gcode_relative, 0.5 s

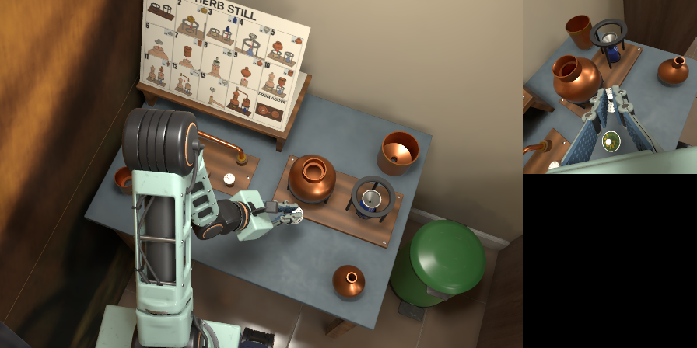R 393 -172 170, 36 -61 -70, -86 -52 0, 11. Base. Camera -2 -159 1416, 36 6 -93, 16 -99 0

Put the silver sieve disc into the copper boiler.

G91 G1 X90.5 Y-26.0 Z47.5 A-0.1 B0.0 C10.5 S0.0
